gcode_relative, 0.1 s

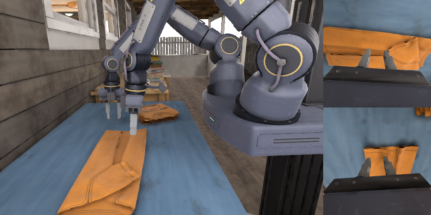R 541 -183 86, 2 2 -100, -100 -3 -2, 33. L 432 31 110, 9 3 -100, 0 100 3, 35. Base. Camera 359 650 363, -3 -96 -28, -100 4 -2

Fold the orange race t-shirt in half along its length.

T1 G91 G1 X2.4 Y-0.4 Z-1.3 A0.2 B-0.2 C4.0 S33.3
T2 G91 G1 X-3.0 Y-13.7 Z-1.5 A0.6 B0.4 C0.1 S34.5
